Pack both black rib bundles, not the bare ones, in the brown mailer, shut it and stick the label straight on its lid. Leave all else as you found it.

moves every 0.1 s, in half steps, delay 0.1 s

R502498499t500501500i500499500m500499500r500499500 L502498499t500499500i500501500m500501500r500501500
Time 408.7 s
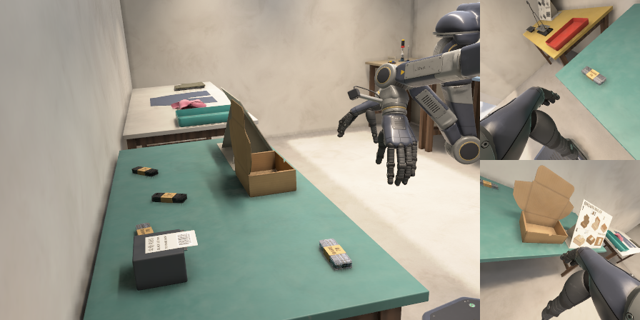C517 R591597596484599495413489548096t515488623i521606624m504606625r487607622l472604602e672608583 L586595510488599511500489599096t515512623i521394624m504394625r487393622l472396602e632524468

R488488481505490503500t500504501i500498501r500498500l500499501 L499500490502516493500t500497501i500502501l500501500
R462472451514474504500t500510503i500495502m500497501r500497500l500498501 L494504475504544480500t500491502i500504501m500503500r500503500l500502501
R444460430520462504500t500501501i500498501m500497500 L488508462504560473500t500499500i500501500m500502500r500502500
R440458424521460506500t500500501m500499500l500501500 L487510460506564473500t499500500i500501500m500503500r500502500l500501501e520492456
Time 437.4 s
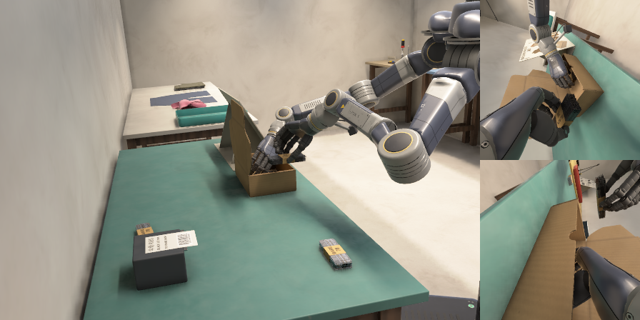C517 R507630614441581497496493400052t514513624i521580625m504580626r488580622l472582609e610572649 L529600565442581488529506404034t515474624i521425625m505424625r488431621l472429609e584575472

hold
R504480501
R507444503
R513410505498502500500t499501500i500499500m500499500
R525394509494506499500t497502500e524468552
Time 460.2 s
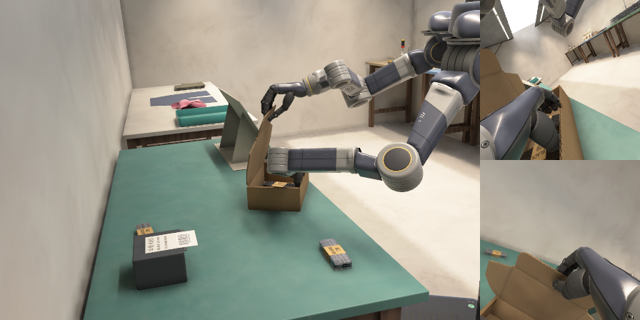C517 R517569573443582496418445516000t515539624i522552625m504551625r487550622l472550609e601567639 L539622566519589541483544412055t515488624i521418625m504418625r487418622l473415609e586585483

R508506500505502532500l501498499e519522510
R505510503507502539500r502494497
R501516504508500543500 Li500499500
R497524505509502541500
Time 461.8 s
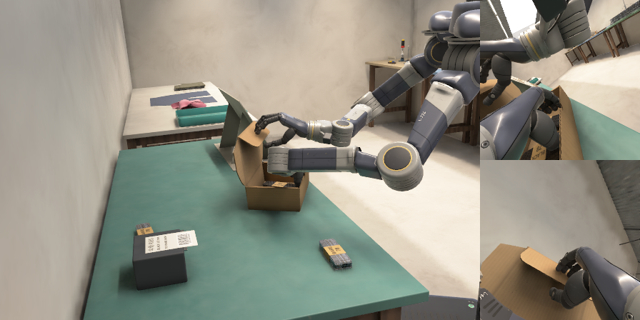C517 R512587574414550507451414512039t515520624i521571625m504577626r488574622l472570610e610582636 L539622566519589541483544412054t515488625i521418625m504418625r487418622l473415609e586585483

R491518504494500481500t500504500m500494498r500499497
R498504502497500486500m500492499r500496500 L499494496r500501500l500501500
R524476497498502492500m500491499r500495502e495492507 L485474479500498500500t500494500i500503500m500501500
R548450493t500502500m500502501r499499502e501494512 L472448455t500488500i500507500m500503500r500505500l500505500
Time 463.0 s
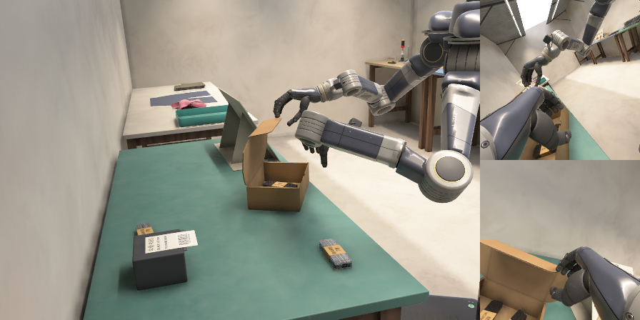C517 R532578601443580479418449526032t515524625i521571626m504571625r488571621l472573609e628580659 L555593542519588543499544410042t515482624i521424625m504424625r487424622l473422609e603585465

R491524596462488466500e544448560 L500448455501460469500t500493499i500503500m500502500r500502500
R468526585461488464500e509462531 L472454459501458469500t499500500i500502500
R446526569461488464500t500502500i500499500r500498500l500498500e474478502 L453460463499454467500t500493500i500504500r500503500l500502500
R428528547464488467500t501507498i500496499m500498499l500498500 L439464464500452465500t500501500i500501500
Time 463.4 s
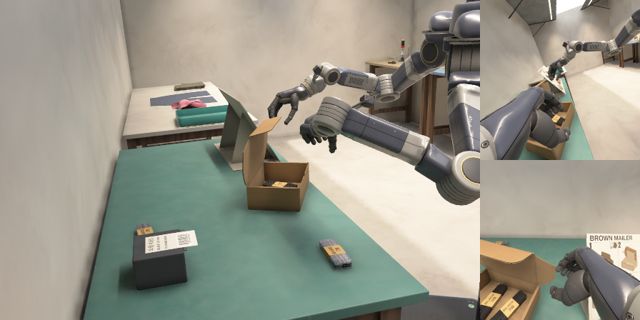C517 R526584622472581448405485528029t515525625i521569625m504569625r488570621l472572609e635570671 L551581532524582551542539418035t515477624i521427625m504426625r487426622l473424609e611584459

R430524528472490476500t500503500i500499500m500499500 L427468465501450467500t500501500r500501500l500501500
R459512511485496487500t500499500i500499500m500499500 L417474467500448465500t500498500i500502500m500501500r500502500l500502500
Rt499497501 L409480469498448466500t501488498i500506499m500503499r500503500l500503500e464458484
R505498497500500500500t500498500 L400492475499452467500t500498500i500503500m500505500l500503500e453456490
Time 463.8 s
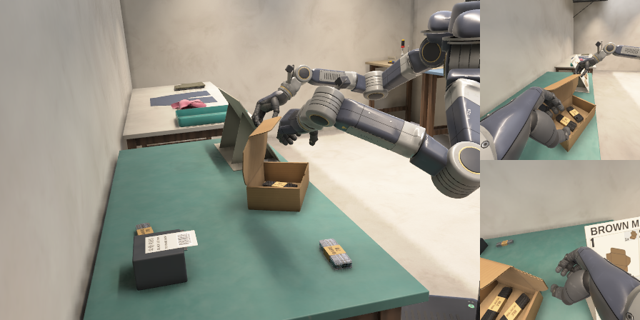C517 R517587625484576437403500525026t515527624i521568625m504568625r488568621l472570609e626567668 L535575526524576560574525438033t515476624i521429625m504427625r487429622l473426609e608579456

L392508485500456471500t500496500i500503500m500502500r500502500l500503500e445460502
R502500500 L388526494499464478500t499505502i500498501m500499501l500501500e440468517
L392540502498472484500t500501500i500500501m499500500r500501500l500501500e437474528
L397546507499476486500t500494499i500504500m500503500l500501500e436478537
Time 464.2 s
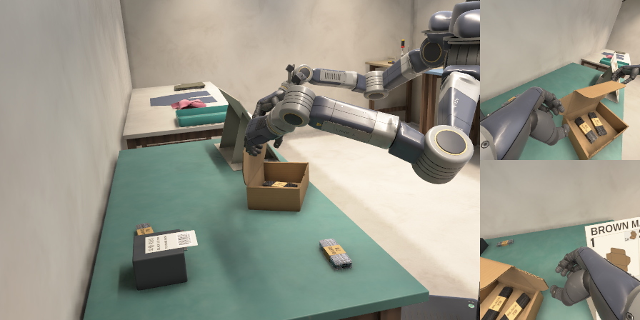C517 R517587625484576437403500525027t515526624i521567625m504568625r488568621l472570609e626567668 L508579523520572567593506465028t515473624i521431626m504429625r487431622l473429609e593569458

L408544512499480488500t500501500i500501500e440480542
L436534525499488494500
L464522531500494498500i500499500
L484510520
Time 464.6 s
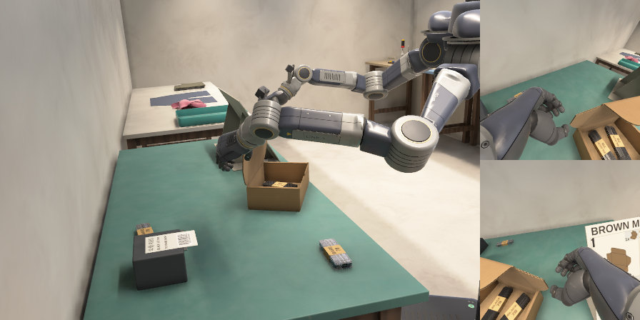C517 R517587625484576437403500525027t515526624i521567625m504568625r488568621l472570609e626567668 L493586527519570569597500474025t515473624i521432626m504432625r487432622l473430609e584566464

L497502507498498500500
hold
L504500499
hold
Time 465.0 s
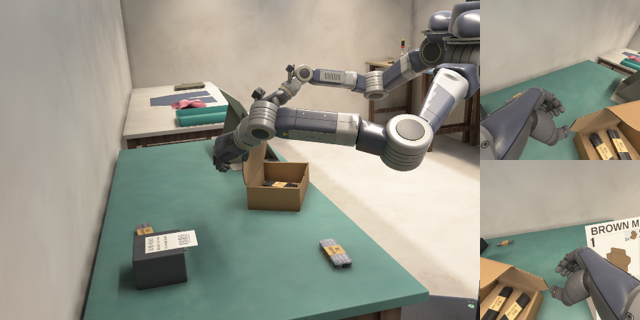C517 R517587625484576437403500525027t515526624i521567625m504568625r488568621l472570609e626567668 L492587529518571568597500475026t515474624i521433626m504432625r487432622l473430609e582566466

hold
R500500500
L502500502
hold
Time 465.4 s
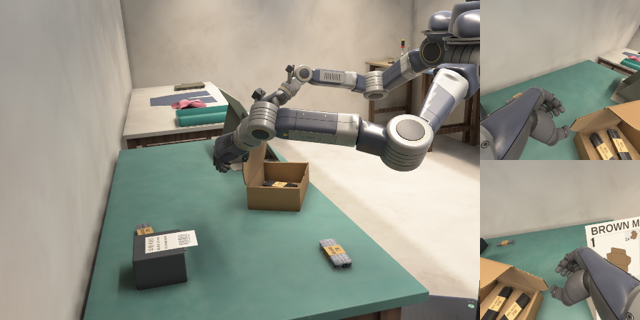C517 R517587625484576437403500525027t515526624i521567625m504568625r488568621l472570609e626567668 L492587529518571568597500475026t515474624i521433626m504432625r487432622l473430609e582566466

hold
R512498499 L510498500
R521500493t500504500i500496500m500496500r500496500l500496500 L517500502500502500500t500496500i500505500m500504500r500505500l500504500
R510510473500496500500i500495500m500495500l500495500 L518508525500508500500t500495500l500505500
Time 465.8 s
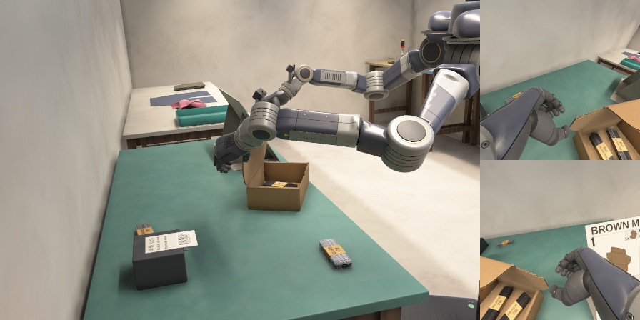C517 R518587625484576437403500525026t515526624i521567625m504568625r488568621l472570609e627567668 L493587529518571568597500475026t515474624i521433626m504433625r487432622l473430609e583566466

R494516454500490500500t500504500m500495500r500496500l500495500 L517516547500512500500t500495500i500506500m500505500r500505500l500505500
R488518457500490500500t500504500i500495500m500495500r500496500l500495500 L512518546500510500500t500496500i500506500m500505500r500505500l500505500
R493512471t500504500i500495500m500495500r500496500l500495500e486498491 L508512529500506500500t500496500i500506500r500505500l500505500
Rt500504500i500495500m500495500r500496500l500495500 L507504513t500496500i500506500m500505500r500506500l500505500
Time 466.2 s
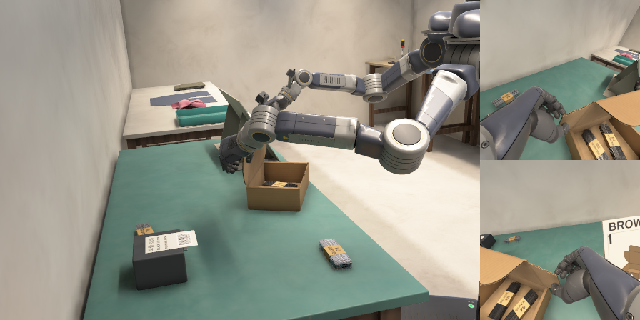C517 R517591617487576436402500520015t515531624i521561625m504561625r488563621l472564609e624569665 L496591537523571567595499468013t515468624i521440626m504439625r487439622l472437609e582568469

R505498497t500504500i500495500m500495500r500496500l500495500 L507498503t500496500i500506500m500505500r500506500l500505500
R506498499500502500500t500504500i500495500m500495500r500496500l500495500 L508498498500496502500t500495500i500506500m500505500r500506500l500505500
R508500498500508500500t500504500i500495500m500495500r500496500l500495500 L508498498500492502500t500495500m500505500r500506500l500505500
R512500497500518500500t500504500i500494500m500495500r500495500l500495500 L512500499500484500500t500495500i500504499m500505500l500505500e518506482
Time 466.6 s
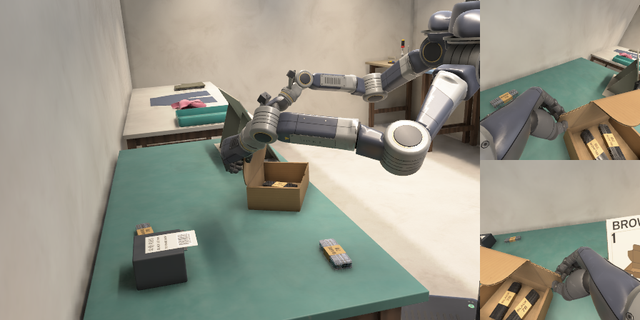C517 R517591616487576436402500521004t515536624i521555626m504555626r488558621l472557609e624569665 L497591537521571567595500470002t515463625i521447626m504445625r487446622l472443609e583569469

R515500495500526500500t500504500m500499500r500495500 L516500498500474498500t500498500i500504499m499500500r500505500l500506500
R520500487500536500500t500505499i500497499m500498499r500492500l500495500 L523500501500462498500t501489496i499508497m500501498r500505500l500506500
R523500483500546500500t501515494i500494496m500496497 L528500504500454500500t502480491i499512495m500504497
R523500476500552500500t503523490i499490495m500492496 L533500509500448500500t504475488i498514494m501507496
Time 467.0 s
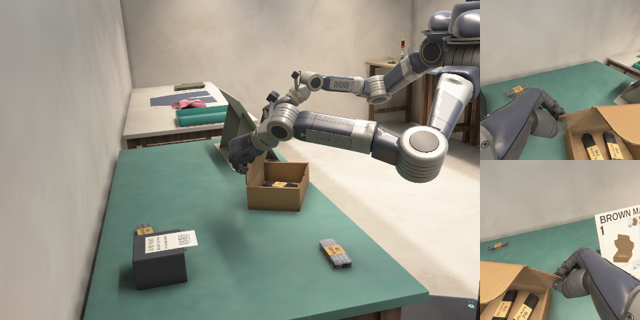C517 R520591615472576441410500543000t514538625i521551626m504554626r487550622l472552609e628571666 L499591537506571570600499493000t514461624i521449626m504445625r487452622l472450609e589571463

R523498472500556500500t505524489i499489494m501491495 L534498515500444500500m501509496
R519498467498558500500i499487494m501488494r500499500l500499500e467528454 L533498521500444500500i498515494
R516498464498558502500t505518492i500488495m501489495e453518447 L533500528500444500500t506482493i501514494m500509496
R513498458500552502500t502507498i500494498m500495498e444510441 L532500534502448500500t503493498i503507498m500504499
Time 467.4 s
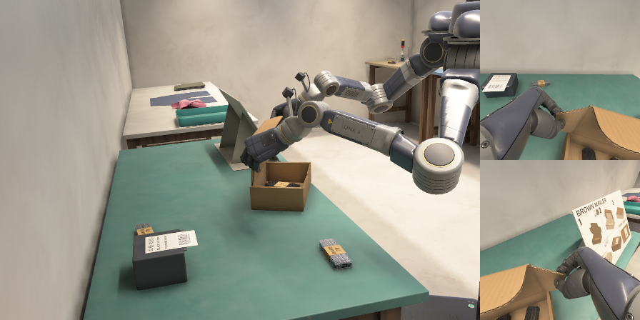C517 R524591611450576458436500577000t513542623i520553626m504555626r488548622l472550609e626578659 L504591538476571566594500534000t512458623i516447626m505444625r487454621l472451609e597578461

R509498457500544500500t499498500i499499499m500501500r500501500l500501500e442502441 L529500537502456500500t500501500i502502499m500499500
R511500457500528500500t498497500i499500499m500504501r500503500l500503500e455498453 L529500537500472500500t499502500i499501499m500497500r499496501l500498500
R514502454t498497500i499501499m500506501r500505500l500504500 L533502536t498504500i499500499m500496500r499495501l500496500
R515502456500494498500t499496500i500501499m500506500r500505500l499505500 L535502537500508500500t499504500i499501499m500496500r500495501l499495500
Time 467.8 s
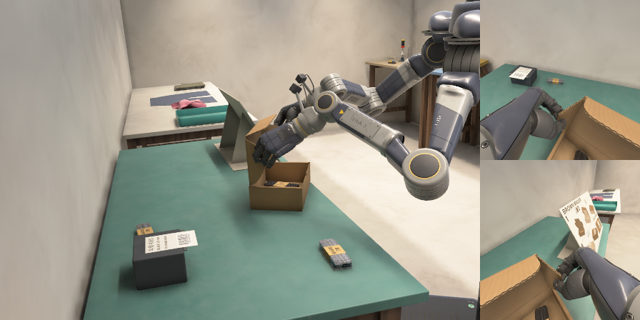C517 R525591604440575474460499591004t514538623i520557626m504556626r488549621l472551609e616580648 L510591544458571557581500559003t513460623i519442627m504443625r488455621l472450609e596586472

R513500456500482498500t500488500i500512499m500511499r500519501l500518500 L533500538500518500500t500509500i499492499m500492500r500486501l499488501
R505500460500476500500t501483500i501515499m500512500r500516500l499515500 L524500536500524500500t501517500i501490497m500488500r499479501l500480500
R500500465500474500500i501512498m500509500r500511499l501514500 L517500531500526500500t502518500i503487497m500491500r500483500
R499498476500478500500t501495500i502506498r500507499l501507500e500492510 L509500523500522500500t502508501i503492497
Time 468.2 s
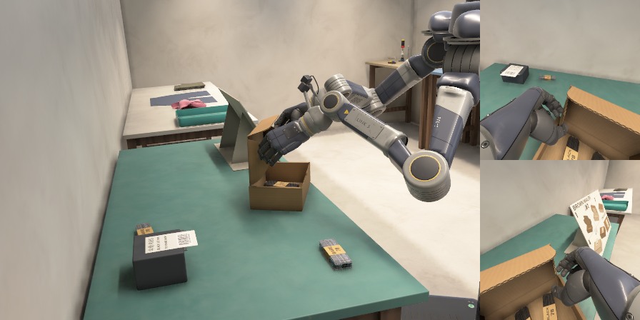C517 R527591595444576467449499586031t514524624i520573625m504569626r488566622l472567609e615580646 L515591551466570562588500548027t514474624i518430626m504432625r487437622l472434610e597587473

R497500486500482500500r500504500 L505500515500518500500t501500501r501495499l501496500
R507498523498472498500t500502501i502497500l500502500 L498498480500526498500i503502499
R522496563495458497500i501496501 L490496439501540496500i502505500e520452426
R521492575495452497500i500496501 L481494426501548496500i502505500e517448431
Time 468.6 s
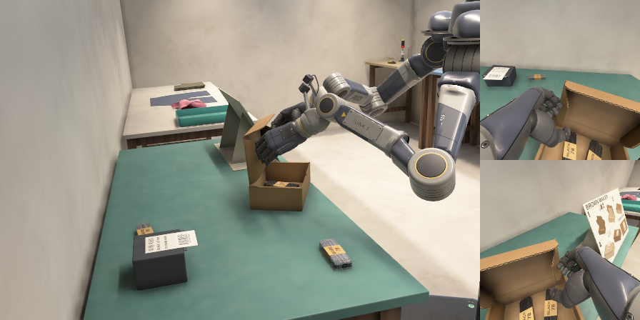C517 R528591596452576456433501574036t515522624i522575624m504571626r488570621l473572609e618580651 L516591550479571567595499531035t515477625i522424624m504430625r488430621l473427610e598585469

R509490568495448497500t500501500i500496501 L472490437503550495500i500505501e501466467
R495490562495446497500i499497501r500501500l500501500 L464490447503552495500i499503502m500499500r500499500e477476497
R485492561495446497500 L457490456503556495500
R478490556495448497500t500499500 L456488467503556497500
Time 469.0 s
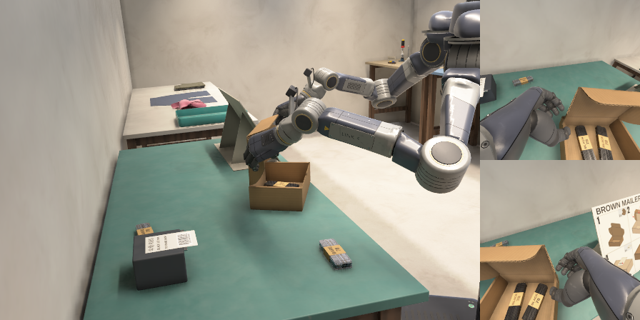C517 R530589609475575439410505542033t515523625i521571626m504571626r488571621l473573609e632575666 L510590536509570571600495493033t515477625i522429625m504430625r488429621l473427610e598577460

R468490542495452497500t500499500 L457488483503548497500
R463490529493456497500 L458492495503542497500
R466492520494462499500 L461494499503536497500
R482494510498478500500 L478494501503522497500
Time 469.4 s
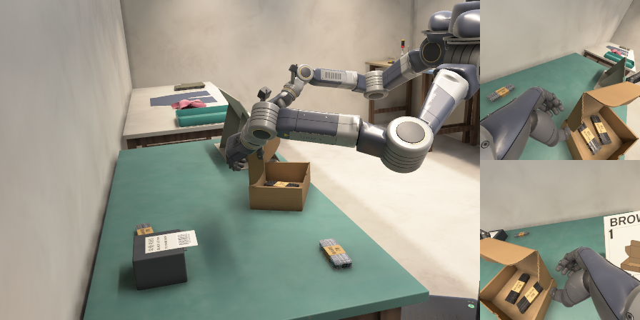C517 R523588618500572431401508509034t515522625i521571626m504571626r487571621l473573609e626567668 L501588533535567565591493458033t515477625i521429626m504429625r488428621l473427610e583567467

L496496501500506500500
R506496499500500500500
hold
hold
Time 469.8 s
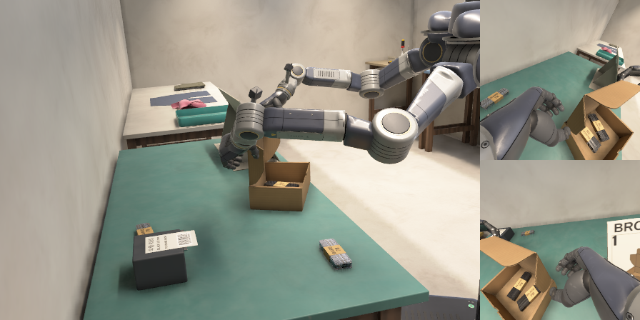C517 R522587618504572431400508503034t515522625i521571626m504571626r487571621l473573609e622565666 L499587533539567563588493453033t515477625i521429626m504429625r488428621l473427610e577563471

L500502500
hold
R502500500
L504498499
hold
